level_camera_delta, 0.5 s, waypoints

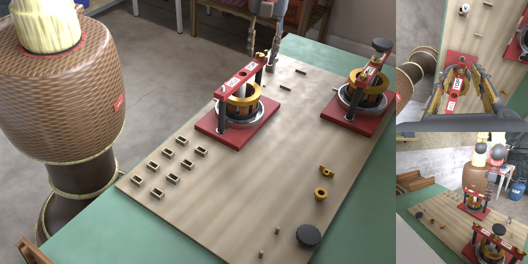R 184 570 937, -1 100 1, 94 1 -34, 50. Camera 1530, 0 69 73, 100 0 0

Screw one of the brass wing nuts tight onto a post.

R500499500501379500500
